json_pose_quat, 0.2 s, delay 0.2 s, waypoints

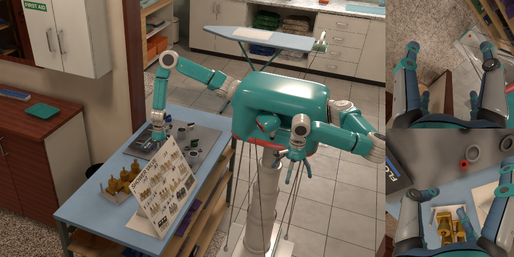R 173 -582 115, 1 0 -100, 91 42 1, 48, tips 0 -33 123, 96 0 108, 0 28 123, -95 0 110. L 395 141 390, 0 0 -100, 0 -100 0, 126, tips 0 73 123, 73 0 123, 0 -73 123, -73 0 123. Base. Camera 1620 228 1348, -77 -33 -55, -40 91 2
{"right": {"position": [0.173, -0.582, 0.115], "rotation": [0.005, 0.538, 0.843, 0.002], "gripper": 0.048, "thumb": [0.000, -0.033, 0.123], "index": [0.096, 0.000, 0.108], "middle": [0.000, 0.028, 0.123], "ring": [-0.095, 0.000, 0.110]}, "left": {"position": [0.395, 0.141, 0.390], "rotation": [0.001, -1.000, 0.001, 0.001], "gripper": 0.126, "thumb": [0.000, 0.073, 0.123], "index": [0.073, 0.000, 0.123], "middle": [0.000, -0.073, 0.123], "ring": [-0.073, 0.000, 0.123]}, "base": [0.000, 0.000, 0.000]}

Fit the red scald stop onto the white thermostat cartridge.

{"right": {"position": [0.159, -0.557, 0.106], "rotation": [0.005, 0.474, 0.881, 0.002], "gripper": 0.039, "thumb": [0.000, -0.031, 0.122], "middle": [0.000, 0.021, 0.121], "ring": [-0.096, 0.000, 0.109]}, "left": {"position": [0.396, 0.141, 0.390], "rotation": [0.000, -1.000, 0.000, 0.001]}, "base": [0.001, 0.000, -0.001]}
